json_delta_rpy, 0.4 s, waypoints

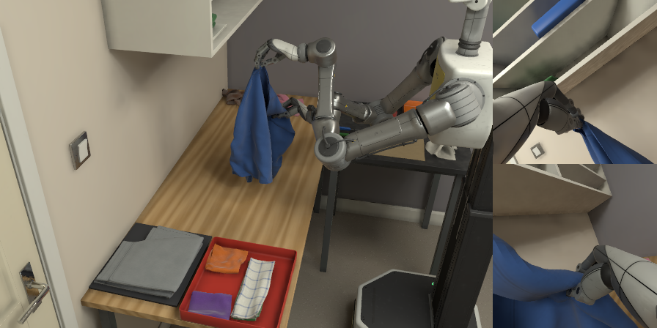R 694 -127 308, 90 14 -41, 29 -89 34, 0, tips 17 39 135, 25 54 136, 6 54 137, -12 51 131. L 722 39 576, 71 -1 -70, -70 1 -71, 0, tips 18 -46 135, 27 -56 136, 8 -54 135, -11 -51 132. Base. Camera 378 1663 1195, 20 -83 -53, -97 -24 0

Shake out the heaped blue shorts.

{"right": {"position": {"x": -0.6, "y": -26.0, "z": 40.8}, "rotation": {"roll": -8.0, "pitch": 2.6, "yaw": 0.3}, "thumb": {"thumb_x": 6.8, "thumb_y": 46.2, "thumb_z": -26.2}, "index": {"index_x": -8.6, "index_y": -26.7, "index_z": -15.0}, "middle": {"middle_x": -0.6, "middle_y": -16.5, "middle_z": -9.8}, "ring": {"ring_x": 0.0, "ring_y": -0.1, "ring_z": 0.0}}, "left": {"position": {"x": -6.5, "y": 26.1, "z": 2.3}, "rotation": {"roll": 0.1, "pitch": 0.0, "yaw": 0.1}, "thumb": {"thumb_x": 6.8, "thumb_y": -45.7, "thumb_z": -26.8}, "index": {"index_x": -9.0, "index_y": 27.2, "index_z": -14.3}, "middle": {"middle_x": -2.5, "middle_y": 12.5, "middle_z": -6.9}, "ring": {"ring_x": 0.0, "ring_y": 0.2, "ring_z": -0.7}}, "base": {"forward": 0.0, "left": -0.2, "turn_left": 0.0}}
